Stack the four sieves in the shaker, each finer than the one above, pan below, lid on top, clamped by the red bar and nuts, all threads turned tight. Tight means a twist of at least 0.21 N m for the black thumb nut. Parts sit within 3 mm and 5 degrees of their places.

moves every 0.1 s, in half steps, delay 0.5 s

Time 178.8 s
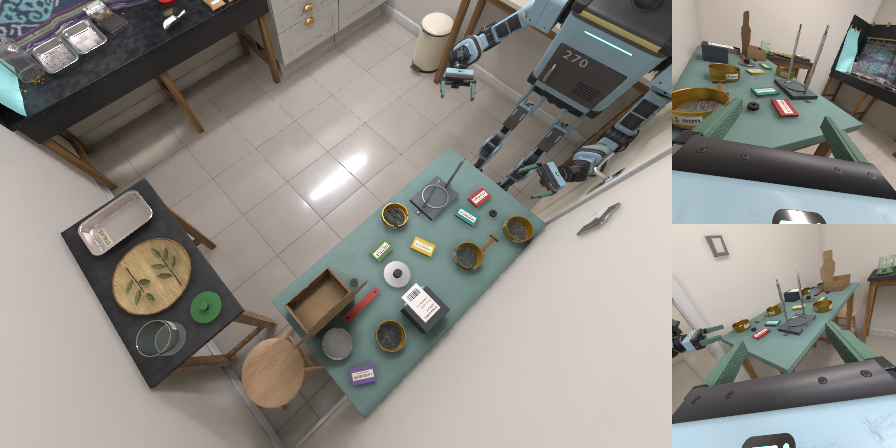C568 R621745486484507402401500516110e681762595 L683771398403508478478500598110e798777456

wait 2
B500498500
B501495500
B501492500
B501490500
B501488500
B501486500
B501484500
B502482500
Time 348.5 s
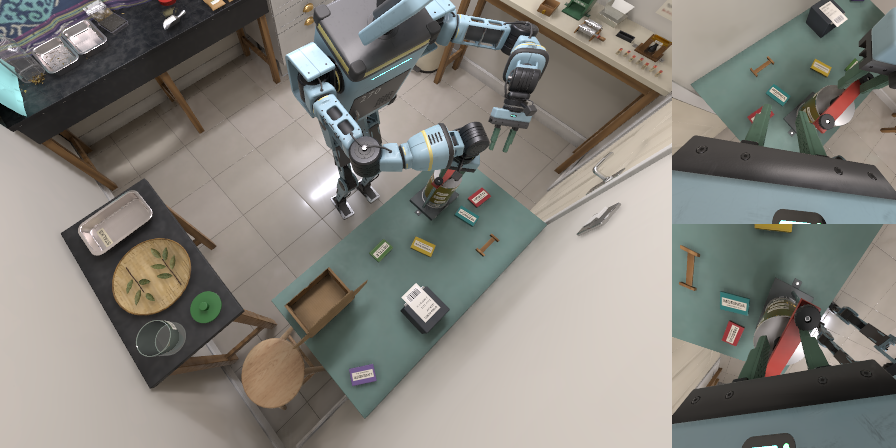C568 R595734386500600500401500517042e519692380 L635721403487576437402500521035e664698509

R467500486
R461500500
R467500515
R476500526
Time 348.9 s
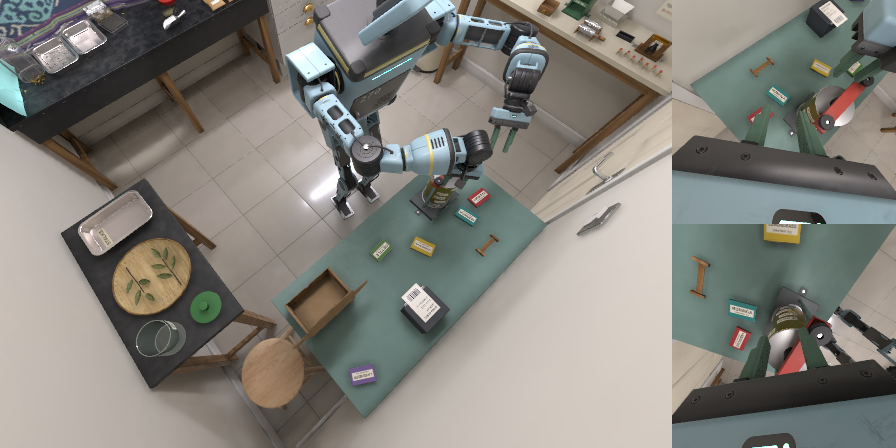C568 R596734378500600500401500517041e519692381 L634721403486576437402500521035e664698509

R490500536
R502500542
R511500541e512494504
R517500537
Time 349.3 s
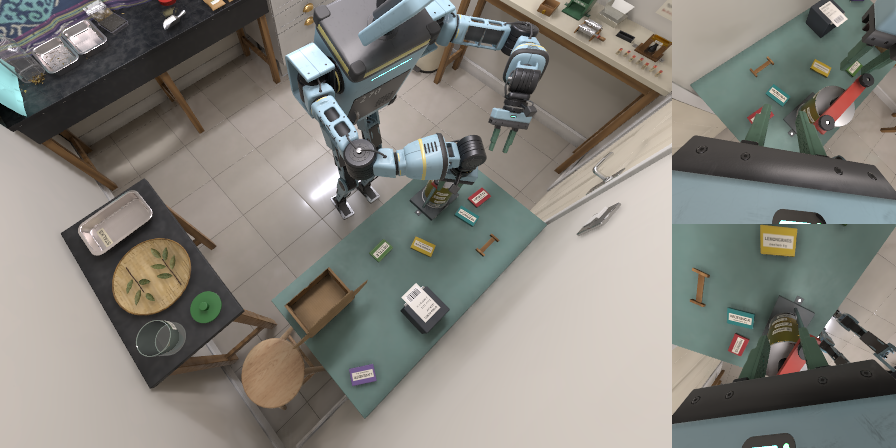C568 R590734375501600499401501517041e514692378 L634721403486576437402500521035e664698509

R511500527
R498498516
R489498498
R485500478
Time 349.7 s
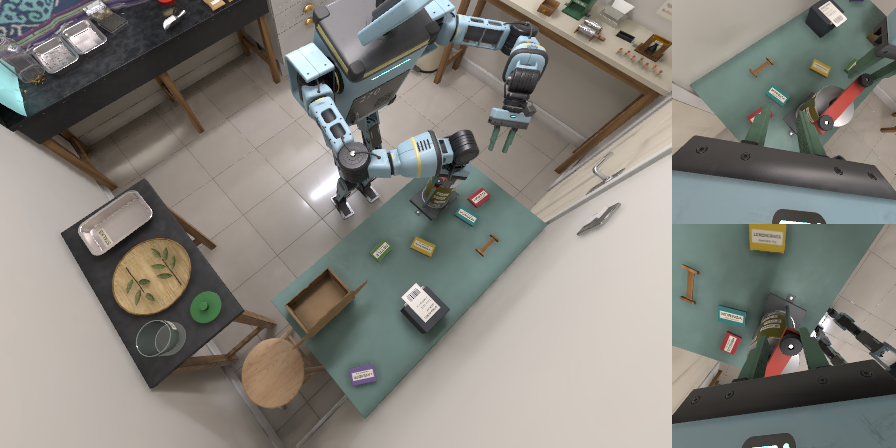C568 R586735380500600499401500517043e511693376 L634721403487576437402500521035e664698509

R489502473
R495500486
R501500497
hold
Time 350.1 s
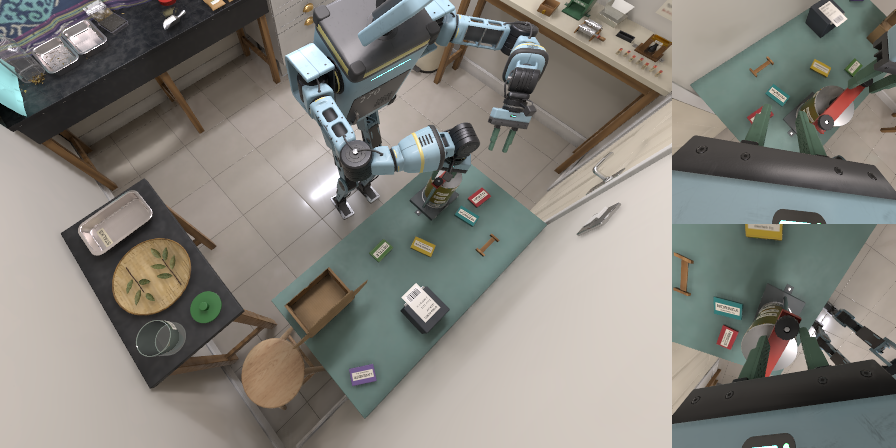C568 R587734386500600499401500517042e512692377 L634721403487576437402500521035e664698509

hold
R500500500500452500503
R500500500500406500500
R500500500500390500500
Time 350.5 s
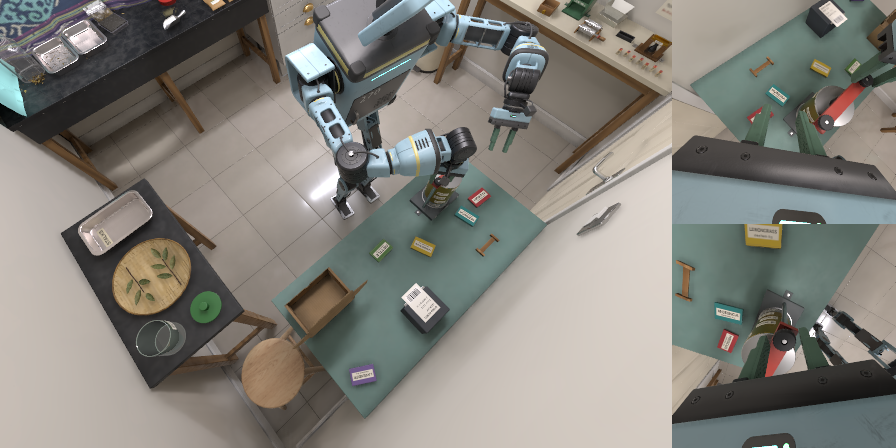C568 R585735382500600500401500517042e509692376 L634721403487576437402500521035e664698509

R500500500500390500500
R500500500500390500500
R500500500500388500500
R500500500500388500500
